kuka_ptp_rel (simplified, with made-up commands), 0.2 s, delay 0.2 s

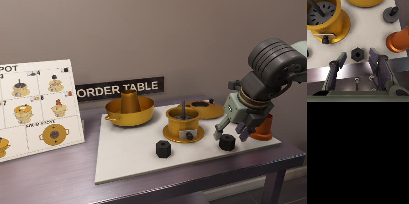R joints 65 111 -54 142 -78 96 94, 561 48 65, 46 -9 -88, -19 -98 0, 62. Torso joints 576. Camera 208 378 333, 90 -26 -34, -30 -95 -5

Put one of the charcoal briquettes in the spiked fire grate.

PTP_REL {A1 0.03, A2 -0.22, A3 -0.82, A4 0.02, A5 -0.69, A6 -0.29, A7 -0.18}
GRIP(22.3)
